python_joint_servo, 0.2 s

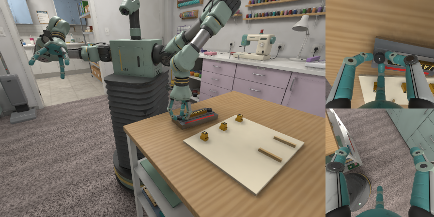R joints 87 63 -45 141 -127 110 -49, 418 -221 1026, 61 31 -73, 10 -95 -31, 142, tips 0 -82 147, 71 41 147, -71 41 147. L joints -25 133 0 134 -92 50 -146, 327 362 824, 0 1 -100, -100 3 0, 28, tips 0 22 146, 17 -16 146, -20 -6 145. Torso joints 226. Base. Camera 946 503 1166, -85 -31 -43, -34 94 -1
right.servo_j([1.514, 1.097, -0.790, 2.455, -2.223, 1.919, -0.847])
right.gripper.move(0.142)
right.move_thumb(0.000, -0.082, 0.147)
right.move_index(0.071, 0.041, 0.147)
right.move_middle(-0.071, 0.041, 0.147)
left.servo_j([-0.441, 2.316, -0.006, 2.339, -1.602, 0.866, -2.543])
left.gripper.move(0.028)
left.move_thumb(0.000, 0.022, 0.146)
left.move_index(0.017, -0.016, 0.146)
left.move_middle(-0.020, -0.006, 0.145)
torso.move(0.226)
base.move(0.000, 0.000, 0.000)

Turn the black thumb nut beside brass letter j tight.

left.servo_j([-0.410, 2.319, -0.007, 2.338, -1.571, 0.886, -2.577])
left.gripper.move(0.027)
left.move_middle(-0.018, -0.006, 0.145)
